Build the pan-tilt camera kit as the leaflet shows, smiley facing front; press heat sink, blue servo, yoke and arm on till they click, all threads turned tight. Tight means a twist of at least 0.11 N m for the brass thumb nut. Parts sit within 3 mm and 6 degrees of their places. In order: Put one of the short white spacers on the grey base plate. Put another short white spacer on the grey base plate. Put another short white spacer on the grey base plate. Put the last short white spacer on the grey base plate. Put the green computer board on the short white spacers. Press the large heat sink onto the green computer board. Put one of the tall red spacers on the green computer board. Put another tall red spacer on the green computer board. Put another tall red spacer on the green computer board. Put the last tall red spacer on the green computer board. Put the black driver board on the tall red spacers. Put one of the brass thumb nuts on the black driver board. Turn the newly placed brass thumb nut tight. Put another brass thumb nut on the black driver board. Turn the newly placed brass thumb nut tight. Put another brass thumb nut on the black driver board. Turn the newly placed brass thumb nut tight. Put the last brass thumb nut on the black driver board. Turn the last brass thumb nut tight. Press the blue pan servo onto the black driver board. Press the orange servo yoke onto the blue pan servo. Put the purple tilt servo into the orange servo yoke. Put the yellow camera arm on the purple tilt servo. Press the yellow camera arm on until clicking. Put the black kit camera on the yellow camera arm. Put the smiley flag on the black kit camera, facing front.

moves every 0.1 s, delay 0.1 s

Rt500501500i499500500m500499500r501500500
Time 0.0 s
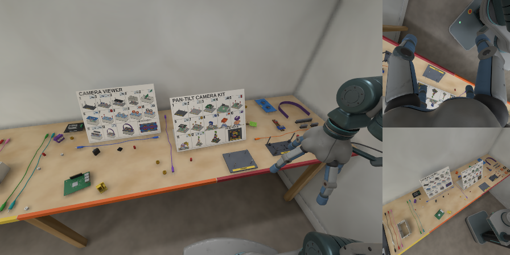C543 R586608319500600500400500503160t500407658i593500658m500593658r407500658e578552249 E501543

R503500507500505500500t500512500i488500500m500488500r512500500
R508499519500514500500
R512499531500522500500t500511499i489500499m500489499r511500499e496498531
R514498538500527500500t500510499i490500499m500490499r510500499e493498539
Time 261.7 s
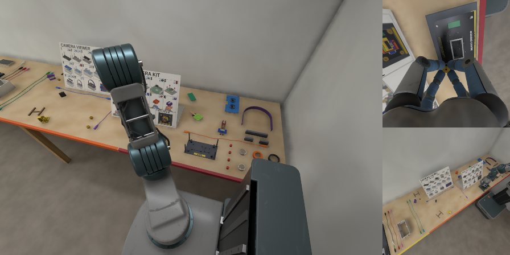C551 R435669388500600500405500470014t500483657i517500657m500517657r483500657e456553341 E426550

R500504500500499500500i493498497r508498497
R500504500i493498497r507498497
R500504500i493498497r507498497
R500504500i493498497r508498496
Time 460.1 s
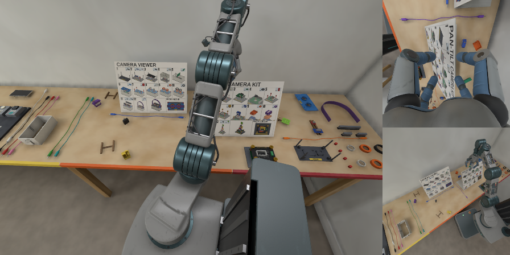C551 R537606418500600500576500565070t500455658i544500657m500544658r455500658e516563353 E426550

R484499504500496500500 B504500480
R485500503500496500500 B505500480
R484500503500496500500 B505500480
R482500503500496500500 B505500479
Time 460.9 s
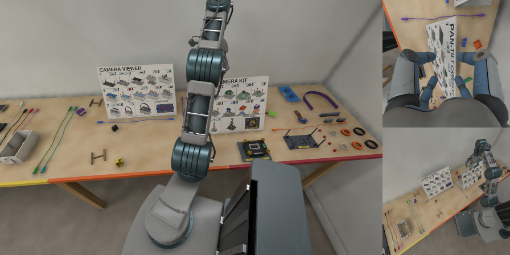C551 R523606422500600500567500575070t500455658i544500657m500544658r455500658e508561354 E426550

R482499501500495500500e495500499 B505500478
R481499501500496500500 B505500477
R481500502500496500500 B505500477
R481501501500495501500 B506500477
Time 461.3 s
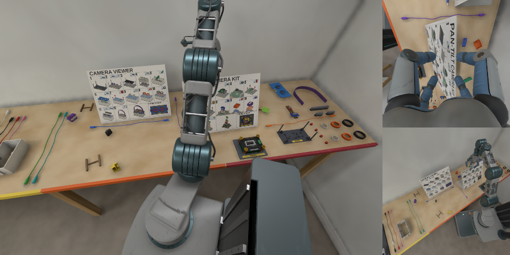C551 R516606422500600500562500578070t500455658i544500657m500544658r455500658e506561354 E426550

R479500501500495501500 B506500477
R479499500500495500500 B505500476
R481500500500495500500 B505500476
R481500499500495500500 B505500476
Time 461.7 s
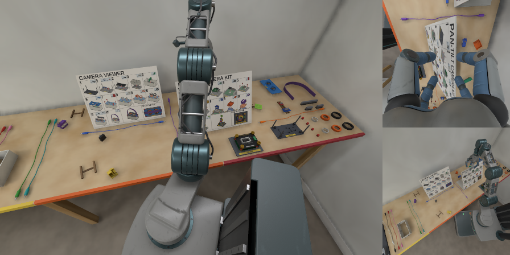C551 R506606423500600500556500583070t500455658i544500657m500544658r455500658e502560353 E426550

R479500499500495500500 B506500476
R478500499500495500500 B506500475
R479500499500495500500 B506500475
R479500498500495500500 B505500475
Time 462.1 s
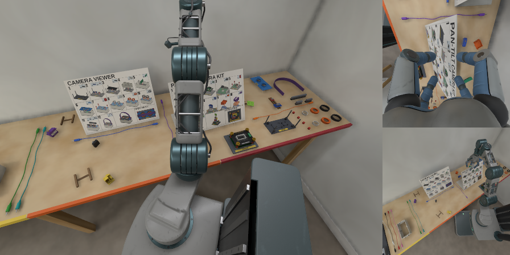C551 R498606422500600500549500587070t500455658i544500657m500544658r455500658e497559353 E426550

R479499497500495500500 B505500475
R478499497500495500500 B506500475
R478500497500495500500 B506500475
R478500496500494500500 B506500475
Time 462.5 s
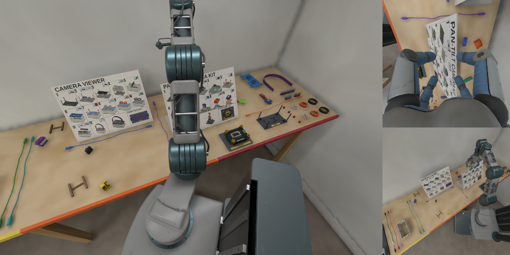C551 R489606422500600500543500590070t500455658i544500657m500544658r455500658e493558351 E426550

R480500495500494500500 B506500475
R479500495500495500500e494500498 B506500475
R478500496500495500500e494500498 B506500475
R479500495500495501500e493499498 B506500475
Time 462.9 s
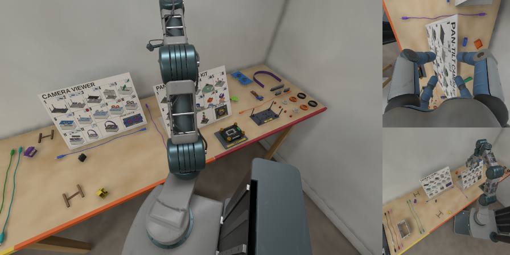C551 R480606420500600500535500594070t500455658i544500657m500544658r455500658e491557350 E426550

R479500494500495501500 B505500474
R479500494500495500500 B505500474
R480499493500494500500 B506500475
R478500493500494500500 B506500475
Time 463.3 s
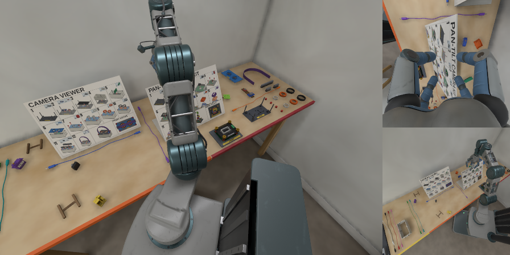C551 R471606417500600500528500596070t500455658i544500657m500544658r455500658e487556349 E426550

R477500492500495500500 B506500475
R480500492500495500500 B506500475
R480499492500495500500 B506500475
R480499492500495500500 B505500475
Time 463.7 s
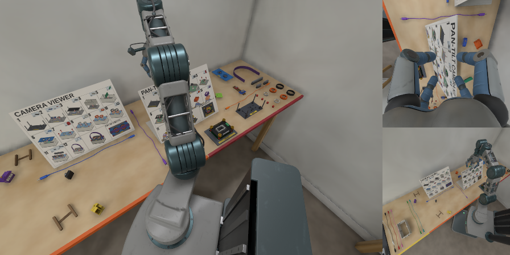C551 R462606414500600501520500598070t500455658i544500657m500544658r455500658e484555347 E426550

R480500492500495500500 B505500476
R481500491500494500500 B506500476
R480500490500494500500 B506500476
R481500490499495500500 B506500476
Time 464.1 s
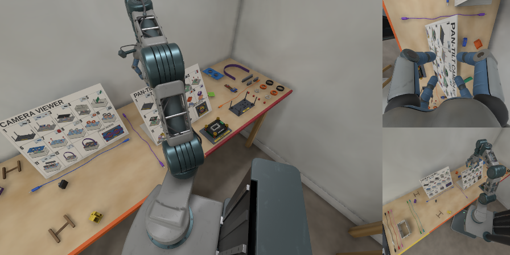C551 R454606411500600501513499599070t500455658i544500657m500544658r455500658e481555345 E426550

R482500490499495500500 B505500476
R481500490500495500500 B505500476
R482500490500495500500 B505500477
R483499489500495500500 B506500477
